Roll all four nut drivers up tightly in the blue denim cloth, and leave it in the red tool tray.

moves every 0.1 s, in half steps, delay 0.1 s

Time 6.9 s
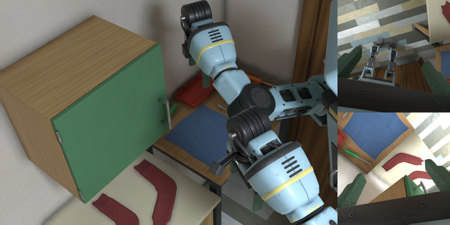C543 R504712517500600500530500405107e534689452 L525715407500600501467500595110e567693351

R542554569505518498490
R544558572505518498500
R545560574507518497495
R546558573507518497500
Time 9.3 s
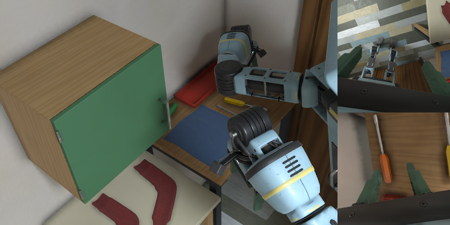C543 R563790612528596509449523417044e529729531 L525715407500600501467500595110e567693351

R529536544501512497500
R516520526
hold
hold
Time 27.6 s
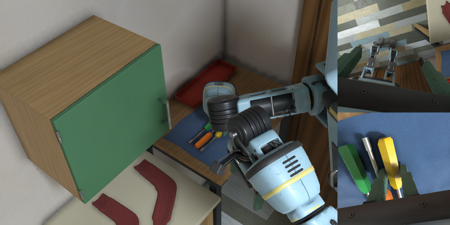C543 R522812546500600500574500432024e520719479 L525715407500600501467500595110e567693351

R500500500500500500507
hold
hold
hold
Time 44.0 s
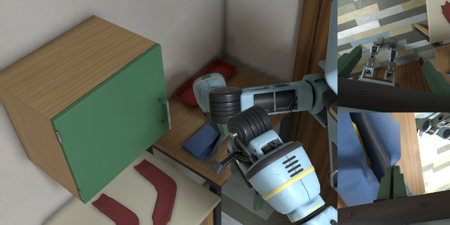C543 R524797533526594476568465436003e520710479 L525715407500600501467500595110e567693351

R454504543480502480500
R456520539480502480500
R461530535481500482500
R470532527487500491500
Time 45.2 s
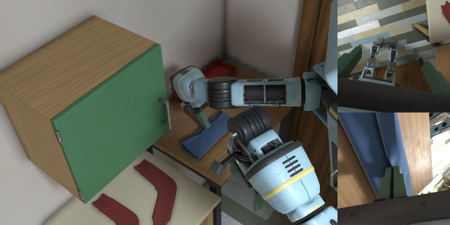C543 R509803547544580458558440445003e521726509 L525715407500600501467500595110e567693351

hold
hold
hold
hold
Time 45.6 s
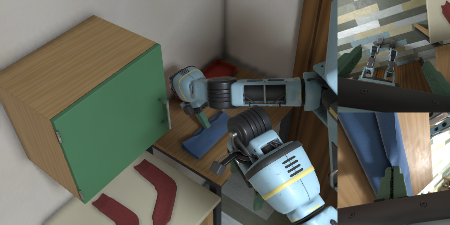C543 R509803547544580458558440445003e521726509 L525715407500600501467500595110e567693351

hold
hold
hold
hold
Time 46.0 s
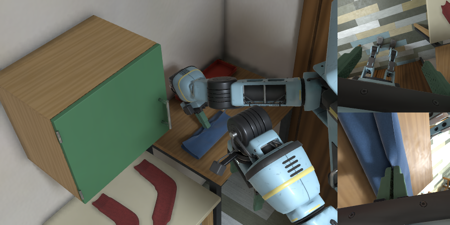C543 R509803547544580458558440445003e521726509 L525715407500600501467500595110e567693351

hold
hold
hold
hold
R500500500500500500516
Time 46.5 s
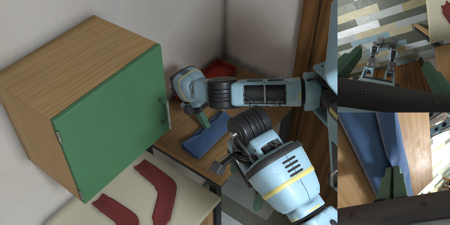C543 R509803547544580458558440446003e521726509 L525715407500600501467500595110e567693351

R498496501
R495492504500500500516
R491490509
R486492513503500501506
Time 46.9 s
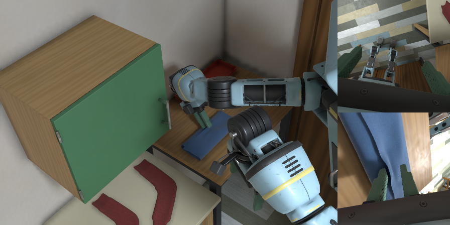C543 R509802547544580459558440446027e521726510 L525715407500600501467500595110e567693351

R481490517510500508500
R480486520518500520505
R483484516522500525500
R487484510524500524500
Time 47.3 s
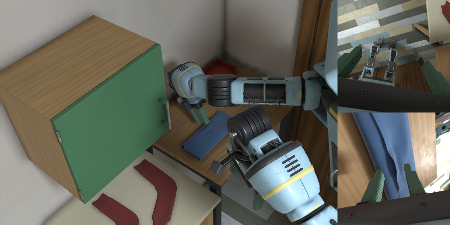C543 R505799551538586464562448441038e520722508 L525715407500600500467500595110e567693351

R498488501524500524500
R509490491524498524500e495452430
R519490485524498524500e499452426
R523490479524500524503
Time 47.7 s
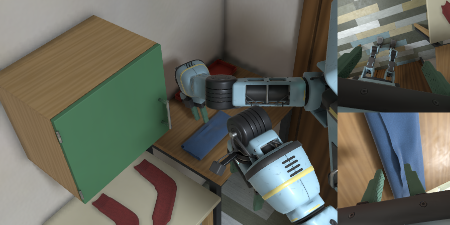C543 R505797551520596481570472434038e518713495 L525715407500600500467500595110e567693351

R525492478524500524500
R524494480522500521500
R515496489514500511500
hold
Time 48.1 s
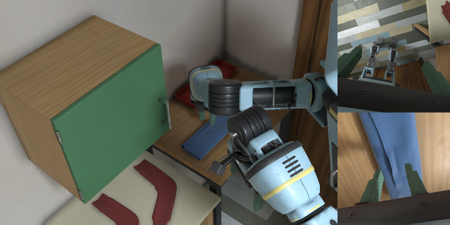C543 R510795546502600498573498432041e520705480 L525715407500600501467500595110e567693351

R500500500500500500500
hold
hold
R503522497497500497500
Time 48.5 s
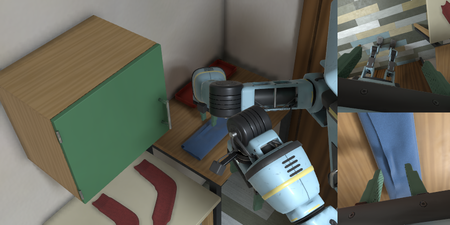C543 R510795546500600500573500432041e520704478 L525715407500600501467500595110e567693351

R505544496496500495500
R501550497497500497500
R499544498
R502534499
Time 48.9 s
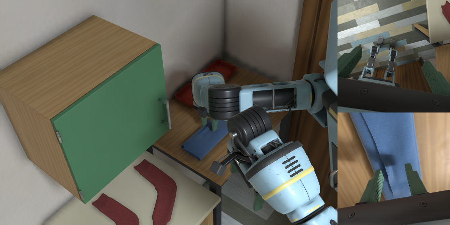C543 R511802545502600498573497432041e519709480 L525715407500600501467500595110e567693351

R502524499
R500512500
R498508496499500498497
R500504500
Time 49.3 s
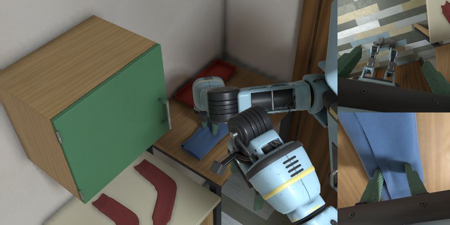C543 R511807545502600498573497432040e519712481 L526715407500600501467500595110e567693351

hold
hold
hold
hold
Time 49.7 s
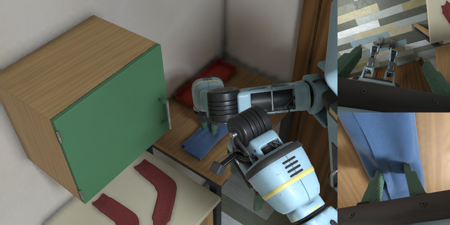C543 R511807545503600498573497432037e519713481 L525715407500600501467500595110e567693351

hold
R500504500500500500503
hold
hold
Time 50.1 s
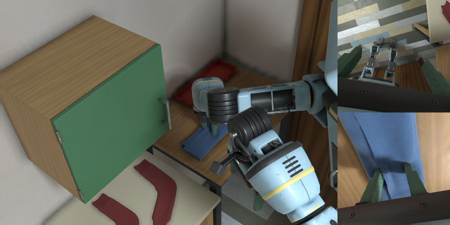C543 R511807545503600498573497431040e519713481 L525715407500600501467500595110e567693351

R502502499500500500497
hold
R500502500
hold
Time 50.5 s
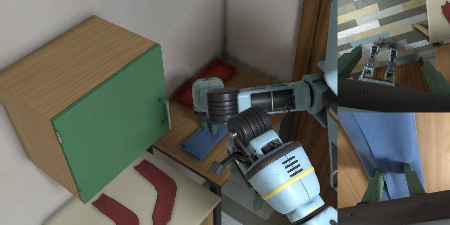C543 R511808545503600498573497431037e519713481 L525715407500600501467500595110e567693351

hold
hold
R500502500500500500495
R502502499500500500490
R501502497
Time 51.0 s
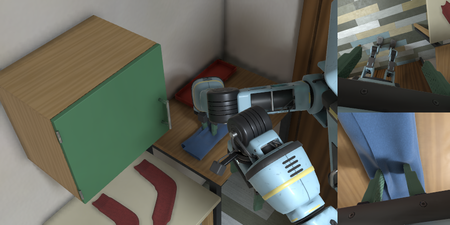C543 R511808545503600498573497431032e519713481 L525715407500600501467500595110e567693351

R501502497500500500492
hold
R502502499500500500493
R504502498
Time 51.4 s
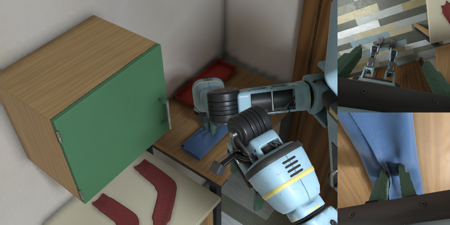C543 R511808544503600498573497431020e519713480 L525715407500600501467500595110e567693351

R503504497500500500494
R501504497
R501508497
R501506497
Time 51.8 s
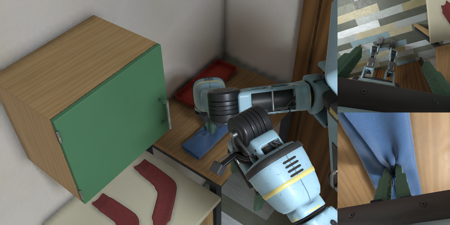C543 R512807544502600498573497431009e519712480 L526715407500600501467500595110e567693351

R501506497
R501508497
hold
R499506498
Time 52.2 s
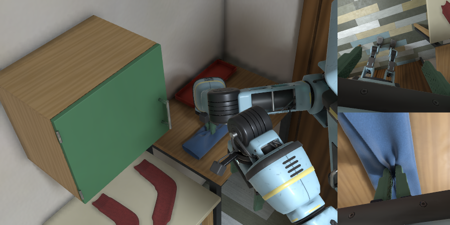C543 R512807544502600498573497431009e519712480 L525715407500600501467500595110e567693351

R499504498
R499502498
hold
R500500500
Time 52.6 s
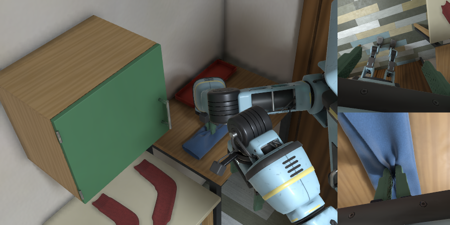C543 R512807544502600498573497431009e519712480 L525715407500600501467500595110e567693351

R500498500
hold
hold
hold
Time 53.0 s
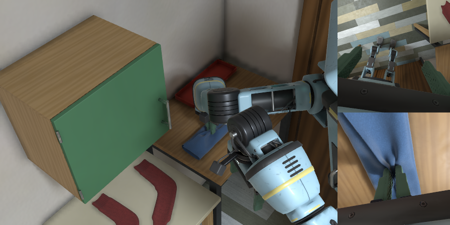C543 R512807544502600498573497431009e519712479 L525715407500600501467500595110e567693351

R500490500
R500480500501500502500
R500476500
R500474500503500501500
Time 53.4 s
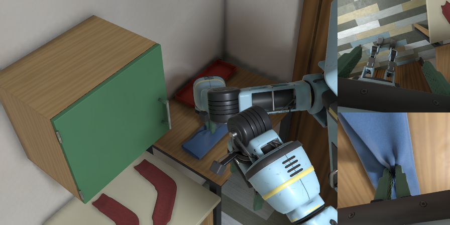C543 R512805544502600498573497431009e519710479 L525715407500600501467500595110e567693351

R499474498503500503500
R499478498
R501488502
hold
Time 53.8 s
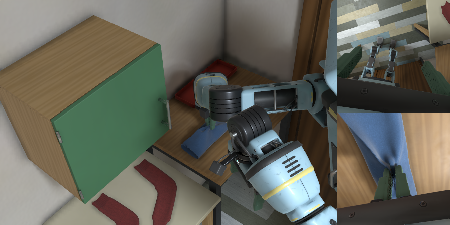C543 R512799543500600500573500431009e520707477 L525715407500600501467500595110e567693351

hold
hold
hold
hold
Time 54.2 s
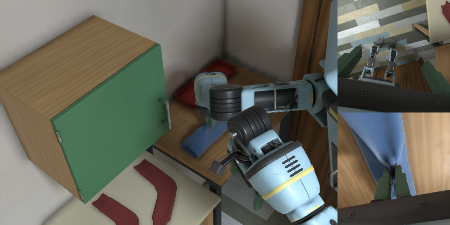C543 R512799544500600500573500431009e520706477 L525715407500600501467500595110e567693351

hold
hold
hold
hold
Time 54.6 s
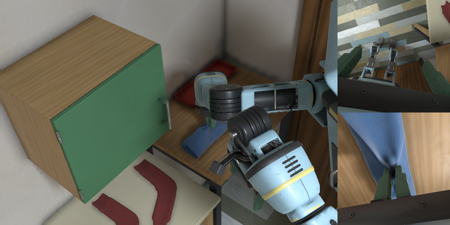C543 R512799544500600500573500431009e520707477 L525715407500600501467500595110e567693351

R500510500e499500507
R501522502
R502526504
R503526503
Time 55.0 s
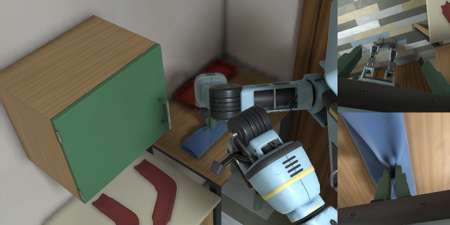C543 R512801544500600500573500431009e520707478 L525715407500600501467500595110e567693351

R503522501
R501518502
R497512503
R494506507
